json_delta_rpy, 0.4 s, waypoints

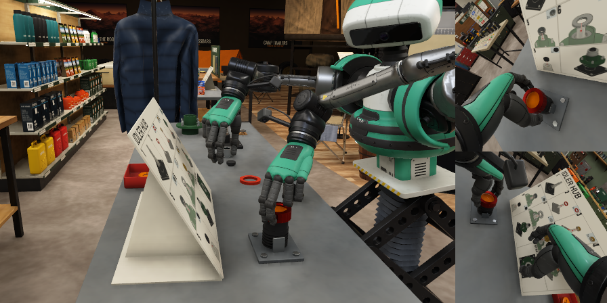R 518 85 995, -1 0 -100, 61 79 0, 62, tips 15 8 125, 23 86 126, 6 85 125, -10 40 66, -21 39 60. L 441 287 936, 1 0 -100, -65 -76 -1, 62, tips 15 -8 124, 23 -85 125, 7 -85 125, -10 -40 66, -21 -39 59. Base. Camera 644 950 1249, -14 -95 -27, -99 14 2

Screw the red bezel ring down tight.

{"right": {"position": {"x": 0.1, "y": 0.1, "z": 0.0}, "thumb": {"thumb_x": 0.1, "thumb_y": 0.1, "thumb_z": 0.0}, "index": {"index_x": 0.0, "index_y": 0.7, "index_z": 0.0}, "middle": {"middle_x": 0.0, "middle_y": 0.2, "middle_z": 0.0}, "ring": {"ring_x": 0.0, "ring_y": -0.1, "ring_z": 0.0}, "little": {"little_x": 0.2, "little_y": 0.0, "little_z": 0.1}}, "left": {"position": {"x": -0.5, "y": -2.4, "z": -0.4}, "rotation": {"roll": -0.5, "pitch": 0.4, "yaw": 47.3}, "thumb": {"thumb_x": -0.3, "thumb_y": 0.2, "thumb_z": 0.1}, "index": {"index_x": 0.1, "index_y": -0.4, "index_z": 0.0}, "middle": {"middle_x": 0.0, "middle_y": -0.1, "middle_z": 0.0}, "ring": {"ring_x": 0.0, "ring_y": 0.0, "ring_z": 0.1}, "little": {"little_x": -0.1, "little_y": 0.0, "little_z": 0.5}}}
